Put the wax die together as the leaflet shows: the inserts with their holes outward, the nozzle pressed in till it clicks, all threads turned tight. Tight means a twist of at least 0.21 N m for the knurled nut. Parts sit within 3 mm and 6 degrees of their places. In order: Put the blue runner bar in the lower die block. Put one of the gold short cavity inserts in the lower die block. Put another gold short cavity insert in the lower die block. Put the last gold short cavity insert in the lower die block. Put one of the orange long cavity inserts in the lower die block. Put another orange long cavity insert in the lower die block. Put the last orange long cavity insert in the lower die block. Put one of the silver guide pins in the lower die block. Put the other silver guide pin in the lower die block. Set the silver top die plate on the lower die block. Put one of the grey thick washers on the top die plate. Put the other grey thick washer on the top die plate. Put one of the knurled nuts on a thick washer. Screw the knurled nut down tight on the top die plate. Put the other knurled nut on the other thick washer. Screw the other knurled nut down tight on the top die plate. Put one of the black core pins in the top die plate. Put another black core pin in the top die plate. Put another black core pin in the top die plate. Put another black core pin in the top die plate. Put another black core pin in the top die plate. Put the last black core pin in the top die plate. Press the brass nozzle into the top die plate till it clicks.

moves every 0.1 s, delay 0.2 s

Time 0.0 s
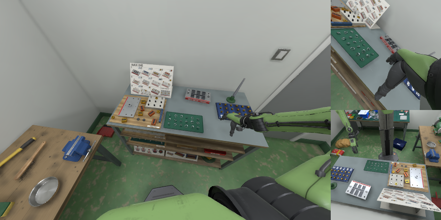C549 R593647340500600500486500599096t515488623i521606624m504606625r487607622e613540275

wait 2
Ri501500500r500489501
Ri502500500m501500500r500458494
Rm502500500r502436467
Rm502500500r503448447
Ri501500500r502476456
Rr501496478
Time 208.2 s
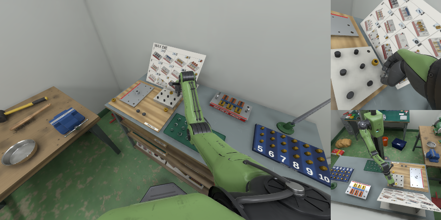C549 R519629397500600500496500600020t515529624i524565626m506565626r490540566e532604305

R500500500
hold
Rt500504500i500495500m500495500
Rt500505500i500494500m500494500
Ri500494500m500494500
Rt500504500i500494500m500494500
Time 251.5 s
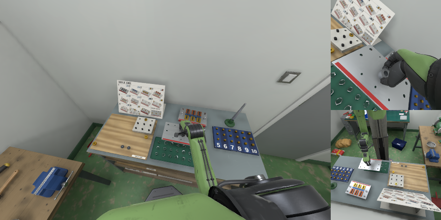C549 R523658336496600498499502600024t514527624i523567625m505565625r490543555e540633244

B500500439
B500500443
B500500448
R499497500 B500500454
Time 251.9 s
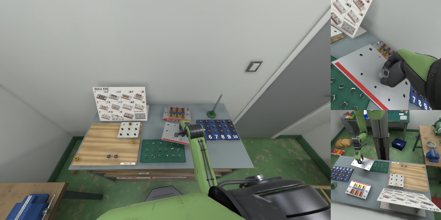C549 R523658336496600498499502600024t514527624i523567625m505565625r490543555e540633244

B500500460
B500500466
R499496499 B500500472
B500500479
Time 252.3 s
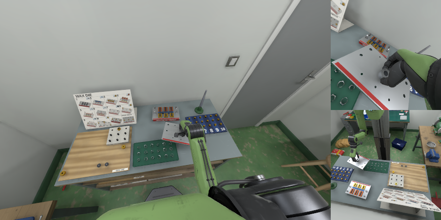C549 R523659336496600498499502600024t514527624i523567625m505565625r490543555e540633244

B500500485
R498497500 B500500491
hold
hold
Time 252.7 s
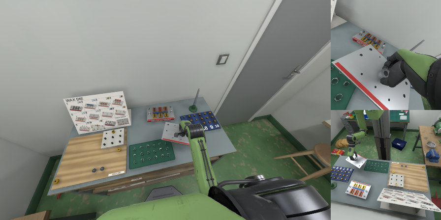C549 R523658336496600498499502600024t514527624i523567625m505565625r490543555e540633244

Rt503530489
hold
hold
R495495507500499500500
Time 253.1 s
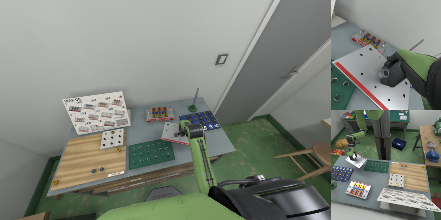C549 R523658336496600498499502600024t514527624i523567625m505565625r490543555e540633244

R490492516500497500500
R485489527501496500500
R481488533501495500500
R477485539501493500500
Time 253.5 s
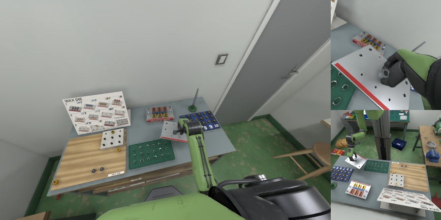C549 R520657342496600498495502600024t514527624i523566625m505566625r490543555e536633251

R475483542500492499500
R474482543500492499500
R474482544500492499500
R473481544500493500500
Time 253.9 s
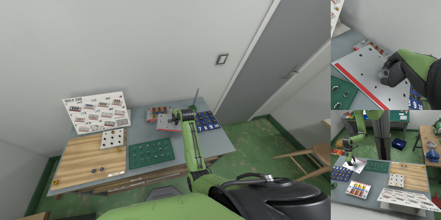C549 R510652358497600498485502599024t514527624i523566625m505566625r490543555e529628268

R474481544500493500500
R473482544500494499500
R474481544501494499500
R474480543501495500500
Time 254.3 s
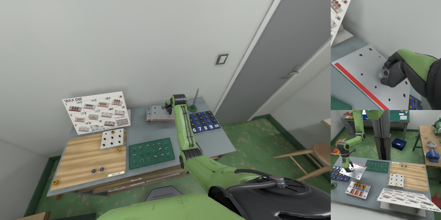C549 R500647377498600496475503597024t513527624i523566625m505566625r490543555e522618287

R474480541502495500500
R475480538503496500500
R478481534504497500500
R482482527504498500500
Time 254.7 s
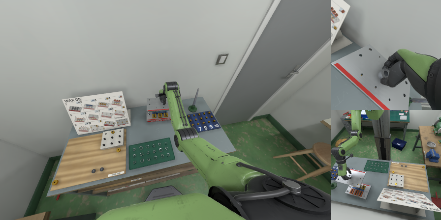C549 R490641394499600497468503595024t513527624i523566625m505566625r490543555e517603303

R486484520503498500500
R490486514
R494489509502499500500
R497492504
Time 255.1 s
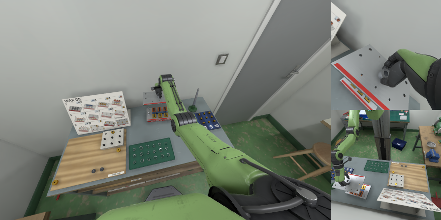C549 R484636404500600500466500594024t513527624i523566625m505566625r490543555e514590311

hold
hold
hold
hold
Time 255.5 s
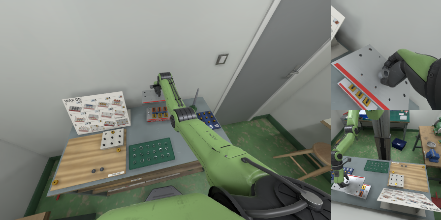C549 R483635405500600501465499594024t513527624i523566625m505566625r490543555e514588312

hold
R500495498
R501494498
hold
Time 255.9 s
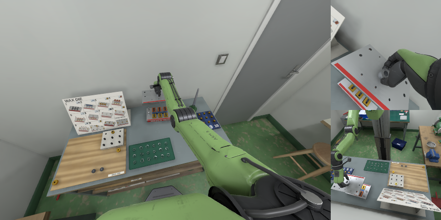C549 R483635405500600501465499594024t513527624i523566625m505566625r490543555e514588312

hold
hold
R500498499
R500502499e500505500
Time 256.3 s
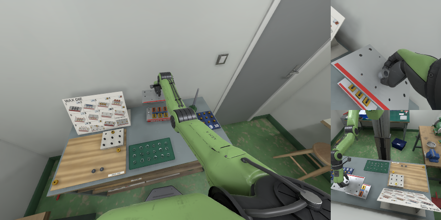C549 R483635405500600501465499594024t513527624i523566625m505566625r490543555e514588312

R500508498e500513500
R500514498e500520500
R500520499e500522500
R500525499e500523500
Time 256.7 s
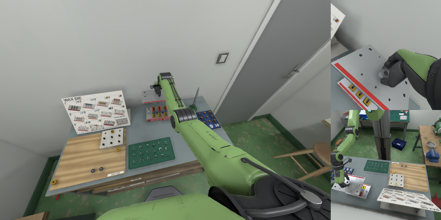C549 R483635405500600501465499594024t513527624i523566625m505566625r490543555e514589312

R500523499e500522500
R500518499e500521500
R500516499e500521500
R500517499e500521500
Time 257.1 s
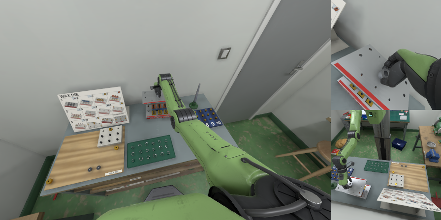C549 R483637405500600501465499594024t513527624i523566625m505566625r490543555e514589311

R500518499e500521500
R500517499e500521500
R500516499e500521500
R500517499e500521500
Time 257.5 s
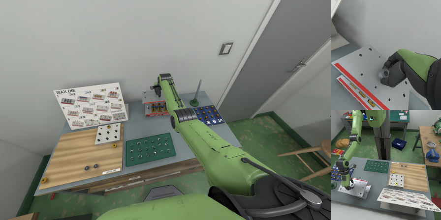C549 R483637405500600501465499594024t513527624i523566625m505566625r490543555e514589312

R500517499e500521500
R500517499e500521500
R500516499e500521500
R500512499e500521500
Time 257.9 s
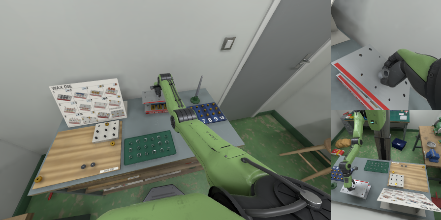C549 R483637405500600501465499594024t513527624i523566625m505566625r490543555e514589312

R500506499e500516500
hold
hold
hold
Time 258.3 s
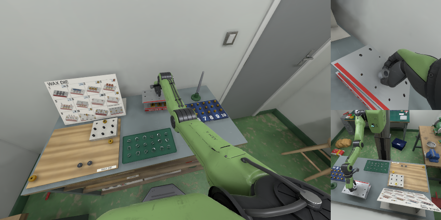C549 R483635405500600501465499594024t513527624i523566625m505566625r490543555e514588312

hold
hold
R501502499500502501500
R503507498501504502500
R504510497501504503500
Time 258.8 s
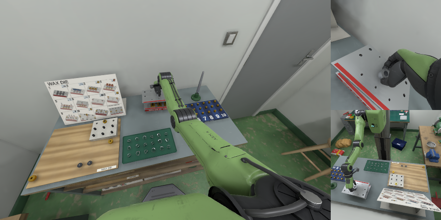C549 R483635405500600501465499594024t513527624i523566625m505566625r490543555e514589312

R503508498501503502500
R501504499
R500501499
R500499499
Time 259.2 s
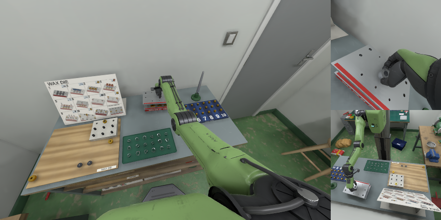C549 R484640404497600502470497595024t513527624i523566625m505566625r490543555e515592310

hold
hold
hold
hold
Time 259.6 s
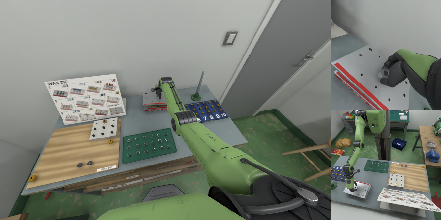C549 R485641404497600502470497595024t513527624i523566625m505566625r490543555e515592310

hold
R500497499
R500498499
R500499499e500503500
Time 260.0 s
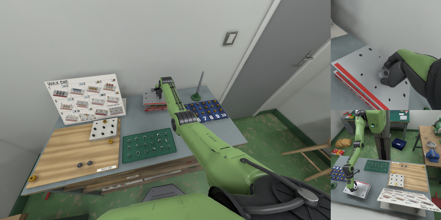C549 R485641405497600502470497595024t513527624i523566625m505566625r490543555e515591310

R500499499e500505500
R500499499e500505500
R500500499e500504500
R500501499e500504500
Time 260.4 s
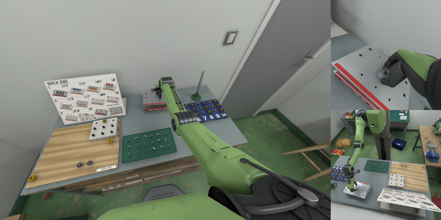C549 R485641404497600502470497595024t513527624i523566625m505566625r490543555e515592310

R499501499e500505500
R500501499e500505500
R500501499e500505500
R500501499e500504500
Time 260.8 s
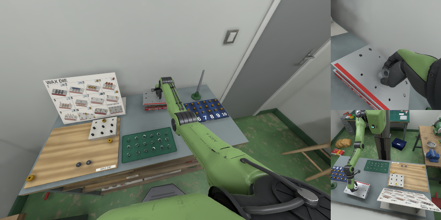C549 R484641405497600502470497595024t513527624i523566625m505566625r490543555e515592310

R500501499e500504500
R500500499e500504500
R500499499e500504500
R500499499e500504500
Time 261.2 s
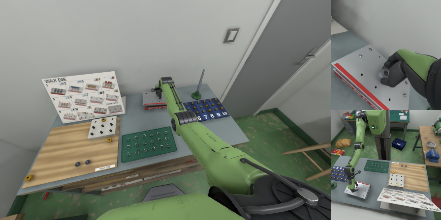C549 R485641404497600502470497595024t513527624i523566625m505566625r490543555e515592310

R500499499
Rt505530489m501487495
R500497499
R500497499
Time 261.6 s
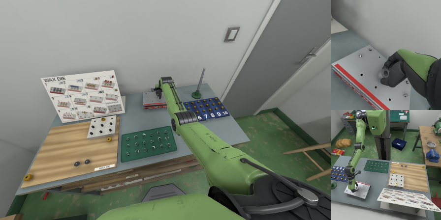C549 R485641404497600502470497595024t513527624i523566625m505565625r490543555e515591310

hold
hold
R499497499500501501500
hold
hold
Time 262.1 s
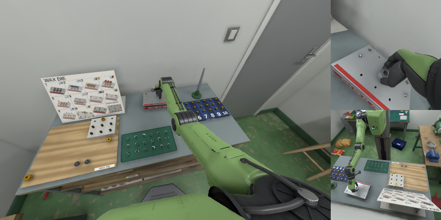C549 R485641405497600502470497595024t514527624i523566625m507566625r490543555e515591310

hold
R500498500
hold
hold
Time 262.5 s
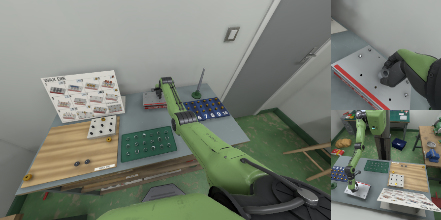C549 R484641405496600502471497596024t514527624i523566625m507566625r490543555e515591310

hold
R500500500t502516496i499491498m500494498
Rt500501500i500499500m500499500
R500500499t500499500i500502500m500502500
Rt500498500i500503500m500503500
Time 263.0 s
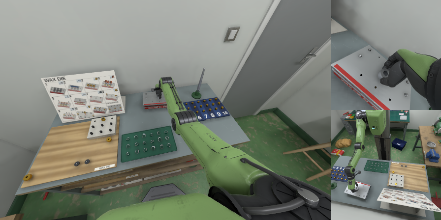C549 R485641405496600503471496596025t515526625i523567625m507566625r490543555e515591311

Rt500497500i500504500m500504500
Rt500492500i500508500m500508500r500499503
Rt500492500m500508500r500498506
Rt500495500r500498508
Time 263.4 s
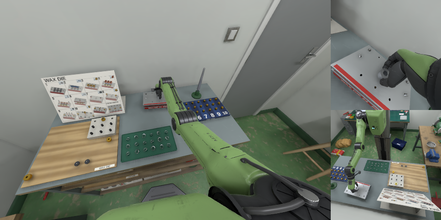C549 R485641405496600503471496596032t514523625i523571626m507569626r490543555e515591311

hold
Rr500499504
Rr500500503
Rr500500502
